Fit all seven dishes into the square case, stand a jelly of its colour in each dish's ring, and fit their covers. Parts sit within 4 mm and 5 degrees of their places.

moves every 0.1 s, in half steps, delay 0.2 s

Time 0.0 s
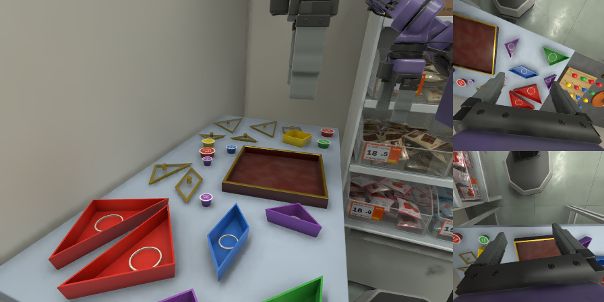C524 R600539401500600500479500402094e622462479 L523513335500600500480500402094e600445304

hold
B505500501
B516500505
B532500511
B546501516
B556501518
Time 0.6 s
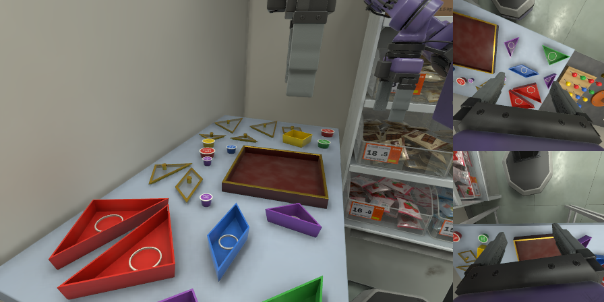C524 R597539401499600500480500402094e619462479 L521512335499600500480500402094e598445304

B560501518
B558501517
B551501517
B539501513
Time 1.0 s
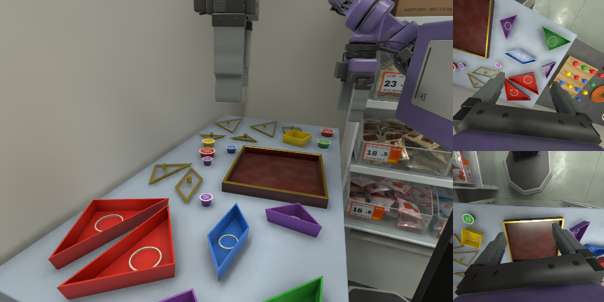C524 R575539402500600500484500401094e593462481 L501513332500600500485500401094e580445305

B524500507
B509500499
B500500485
B498500467
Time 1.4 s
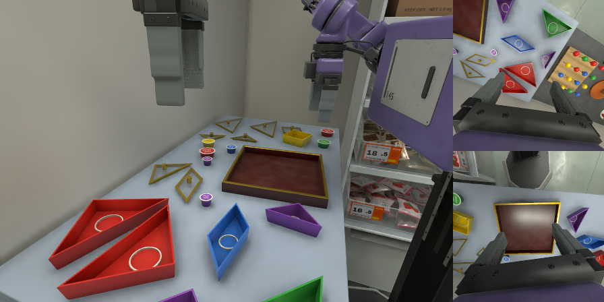C524 R556540401501600500488500401094e573462481 L485513329501600500489500401094e566445305

L503496503 B499500449
R497502505 L496502507 B500500439
B500500437
B501500443
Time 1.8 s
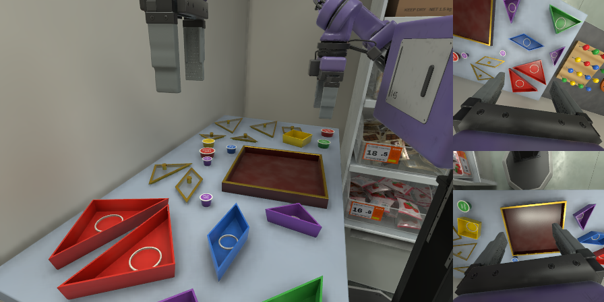C524 R560539408500600500478500402094e581462485 L482512343500600500478500402094e560445310

B500500456
B500500475
L499500494
hold
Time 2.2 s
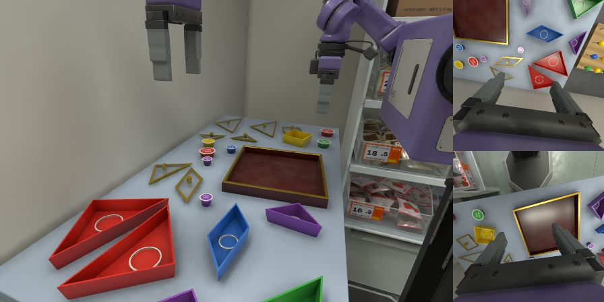C524 R565539418500600500465500406094e599462492 L478513365500600500465500406094e549445322

R496500497
hold
hold
hold
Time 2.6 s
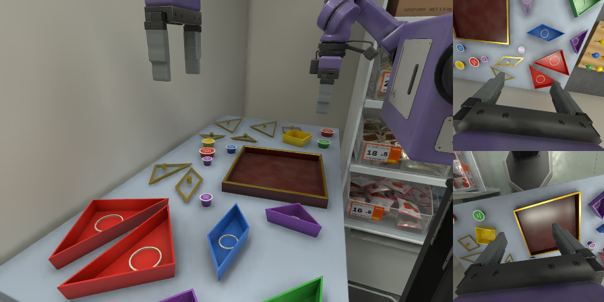C524 R565539419500600500463500407094e600462492 L478513366500600500464500407094e549445323

hold
hold
R490500512500510500500 L500512487500496500460
R477500529500520500500 L502528472498488501460
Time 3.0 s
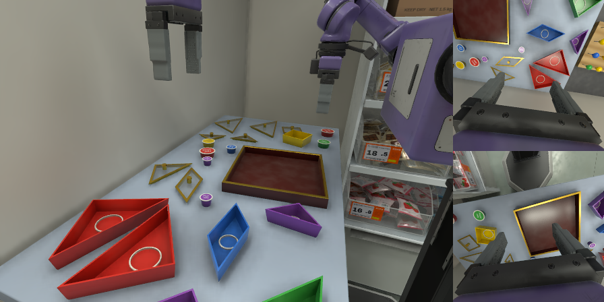C524 R565539419500600500463500407094e600462492 L478513367500600500464500407094e549445323

R453498559500542500500 L503558443498476501460
R432498583500560500500 L505582420496468502460
R416498602500574500500 L505602397496460500465
R408498611500582500500 L506610390496458500500
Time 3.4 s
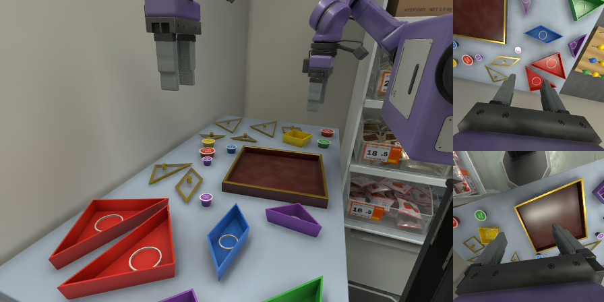C524 R561539423500600500454500411094e602463494 L478517363500600499469499405053e549445321

R406498616502586499500 L507612387496456500500e492512466
R403498620503586501500 L507612387494456501500e486516471
R403498620503586501500 L507612387494454501500e479522475
R406498616501584502500 L507612387493456499500
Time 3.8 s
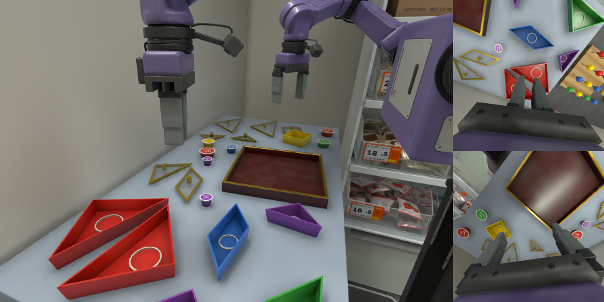C524 R545539443501600499416500446094e605466498 L479537342500600497496497400018e549446315

R414498605501576502500 L507612387495456498500
R426500590503566501500 L507612389495456498500
R447502564503548501500 L507604403496460500500
R467504541503530501500 L506594419496468500500
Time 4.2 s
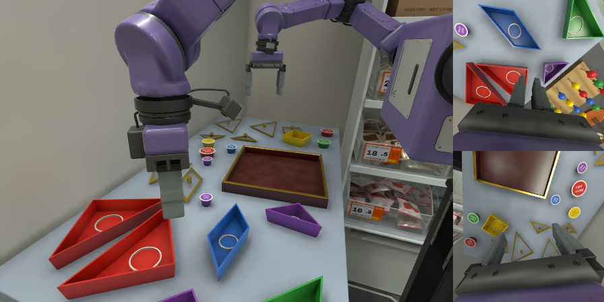C524 R529539462500600499400500491094e604469499 L480557323502600494523493403018e545451311

R484504521501516502500 L505570446496480502500
R492504511 L503548470498490501500
L501526488498496501500
L501512497
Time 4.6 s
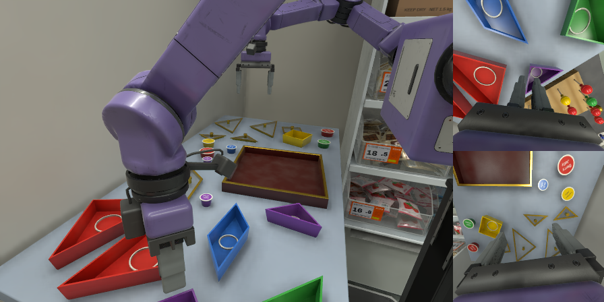C524 R523539469500600500400500510094e601470498 L481572310504600492540491409018e539457309

R500498500500500500500
L500500500
L500500500
hold
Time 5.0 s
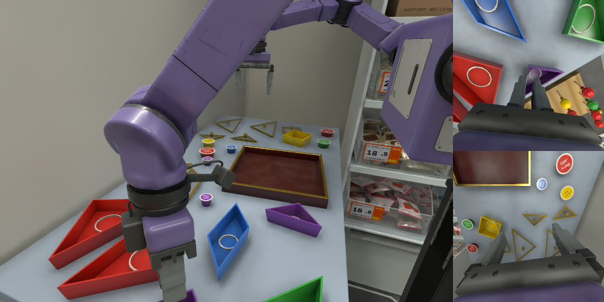C524 R523539470500600500401500510094e601470499 L481575309504600492541491409018e537459309

hold
L501516502
L501530502e486518494
L501538502e482524495
L500536500
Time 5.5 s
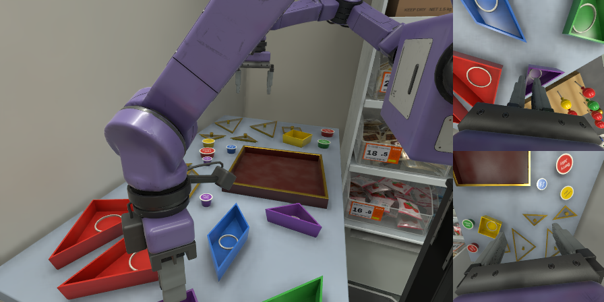C524 R523539470500600500401500510094e601470498 L481576309504600492541491409018e537459309

L500522500
hold
hold
L503500501500498500483
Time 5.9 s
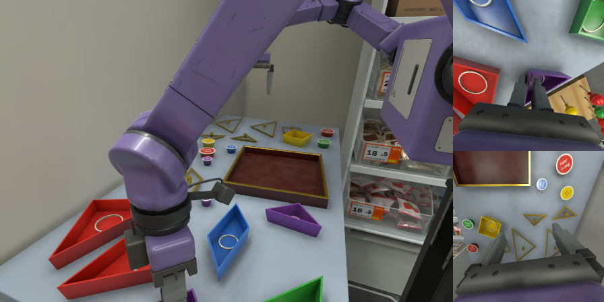C524 R523539470500600500401500510094e601470498 L481581309504600492541491409018e534463309

hold
hold
hold
hold
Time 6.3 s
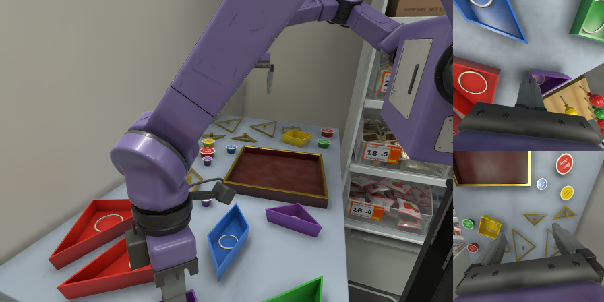C524 R523539470500600500401500510094e601470498 L481581309504600492541491409002e534463309

hold
L500484500
L501464502502502499500
L504428512502510499500
L512406530500522500500
L525416564500546500500
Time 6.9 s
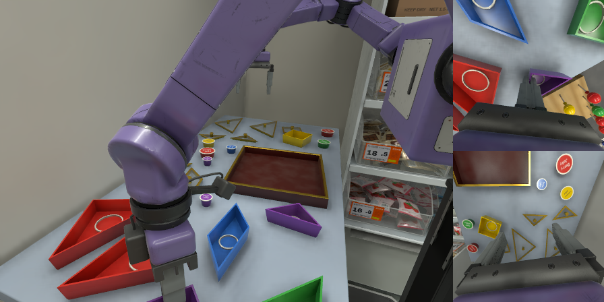C524 R523539470500600500401500510094e601470498 L481579309504600492541491409002e535462309

L541446596500570500500e540456514
L548476619499586498500e526472516
L551492624500592500500
L550498627500592500500
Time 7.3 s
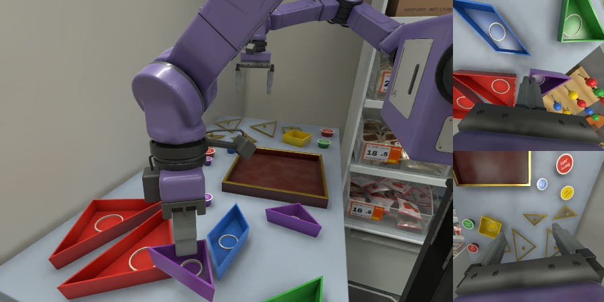C524 R523539470500600500401500510094e601470498 L486565321501600492513491401002e543453310

R500500500 L552500628500594500500
L553500630500594500500e496496524
L553500630502594499500
L552498628502592499500
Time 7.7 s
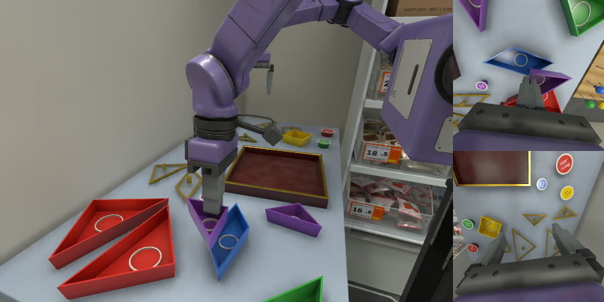C524 R523539470500600500401500510094e601470498 L493565340497600491466491407002e545450315

L552500626502592499500
L552500628502592499500
L553500630502592499500e472516538
L553498630502592499500e469522542
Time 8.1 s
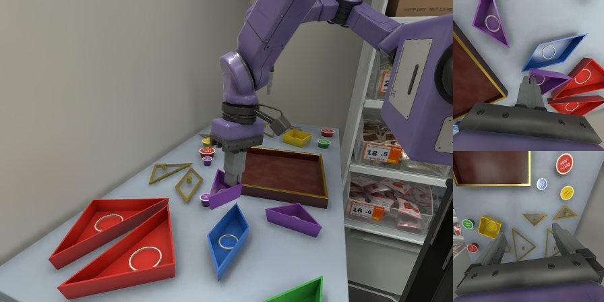C524 R523539470500600500401500510094e601470498 L504565364493600495417491444002e544450320

L553498630502592499500e469526545
L553500630502594499500e468530552
L553500630502594499500e468534556
L553500630503594501500e469538563
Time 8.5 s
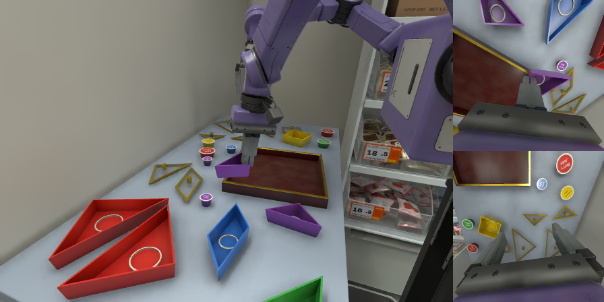C524 R523539470500600500401500510094e601470498 L512565384491600499401491489002e539453327

L554498632503592501500e472542565
L553498630503592501500e474548569
L552500628502590499500e476554572
L548508615502582499500e479554571
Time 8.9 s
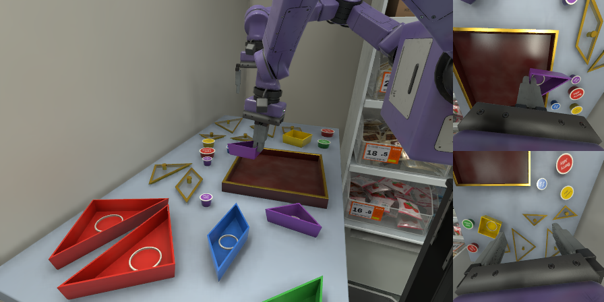C524 R523539470500600500401500510094e601470498 L521565406492600504410491543002e534459338

L540516599502568499500e485552565
L527522567502546499500e490542547
L514524538502526499500e493532530
L504518513e495518513
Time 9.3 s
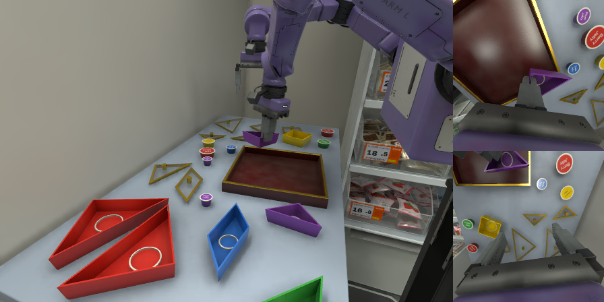C524 R523539470500600500401500510094e601470498 L530566428495600507445491583002e530467350

L500512504e496510506
L498506501501500502500
hold
hold
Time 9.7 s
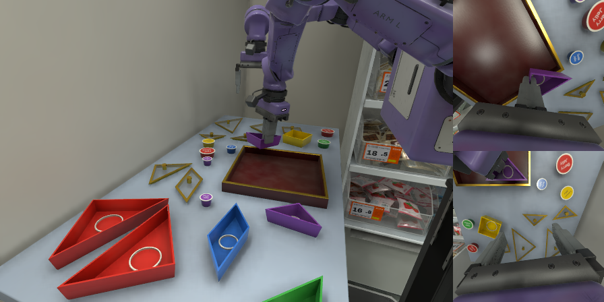C524 R523539470500600500401500510094e601470498 L532569431496600508452491587002e530472354

hold
hold
L502510499
L503522501
L503540501
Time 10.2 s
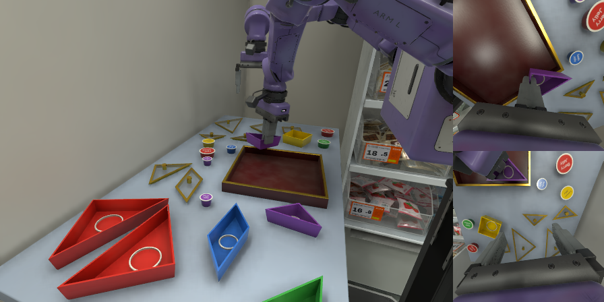C524 R523539470500600500401500510094e601470498 L531570431496600508452491587002e530472354

L501546502
L500542500
L502530499
L502518499
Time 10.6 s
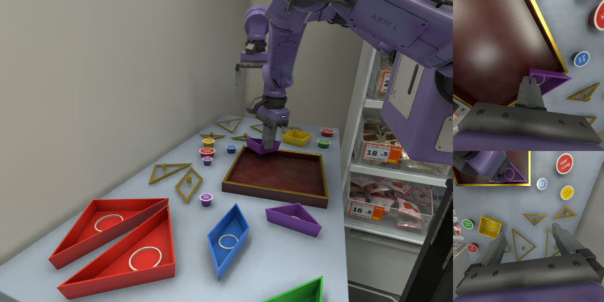C524 R523539470500600500401500510094e601470498 L532575431496600508452491587002e529474357

L500508500500500500511
L500502500
hold
hold
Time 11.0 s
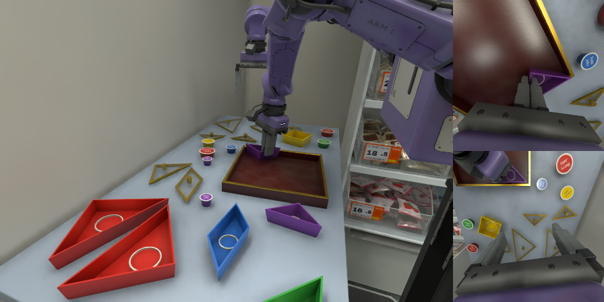C524 R523539470500600500401500510094e601470498 L532579431496600508452491587013e529476358

L500484500
L496468496
L477450471499496498500e493478454
L453448441496490497500e487474428
L428460413496484497500e480480410
